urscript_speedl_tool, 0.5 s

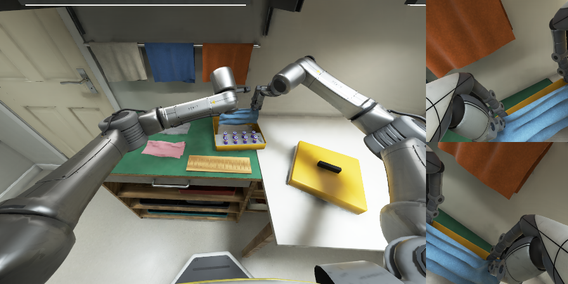R 208 387 613, -11 99 9, -5 -10 99, 0, tips 18 49 133, 26 60 136, 6 59 135, -11 53 131. L 60 387 604, 9 99 11, 8 11 -99, 0, tips 19 -52 131, 27 -62 136, 5 -58 134, -11 -54 132. Base. Head -4 45. Camera 565, 0 72 70, 100 0 0

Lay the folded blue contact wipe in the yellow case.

speedl(in_tool([-0.013, 0.005, 0.075, -0.03, 0.00, 0.00]), a=5) # right
rq_move(255) # right
set_thumb([0.000, 0.000, 0.000]) # right
set_index([0.000, 0.000, 0.000]) # right
set_middle([0.000, 0.000, 0.000]) # right
set_ring([0.000, 0.000, 0.000]) # right
speedl(in_tool([-0.003, -0.003, 0.076, 0.02, 0.00, 0.00]), a=5) # left
rq_move(255) # left
set_thumb([0.000, 0.000, 0.000]) # left
set_index([0.000, 0.000, 0.000]) # left
set_middle([0.000, 0.000, 0.000]) # left
set_ring([0.000, 0.000, 0.000]) # left
set_base([0.000, 0.000, 0.000])
set_head([0.00, 0.00])
